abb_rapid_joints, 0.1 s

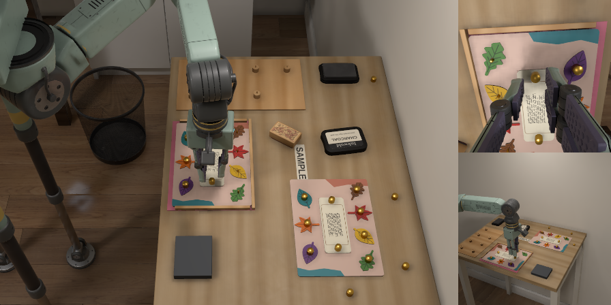R joints -49 105 78 127 70 90 13, 573 -111 52, 0 0 -100, -100 5 0, 24. Torso joints 568. Base. Camera 602 -820 1016, 0 61 -79, 100 0 0
MoveAbsJ [-49.2,105.4,77.7,127.5,70.4,89.9,13.0], vmax, fine, tool0;
g_MoveTo 23.6;
Set_torso [568.0];
Set_base [0.0,0.0,0.0];

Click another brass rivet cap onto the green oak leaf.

MoveAbsJ [-49.2,106.0,76.6,126.9,69.2,90.7,13.2], vmax, fine, tool0;
Set_base [-0.1,0.0,0.0];
